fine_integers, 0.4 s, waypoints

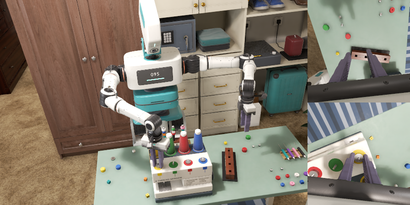R 578 -57 216, -1 0 -100, -50 -86 0, 24. L 400 448 233, 0 0 -100, 100 -1 0, 45. Base. Camera 1663 -105 1270, -84 5 -54, 11 99 -9
57844,-5705,21618,30318,-8207,-94,2441,40024,44756,23288,-22273,-22128,-45,4540,0,0,0

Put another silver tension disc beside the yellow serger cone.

57839,-5690,21444,30323,-8208,-87,3842,40020,44758,23289,-22273,-22128,-46,4540,3,-2,0
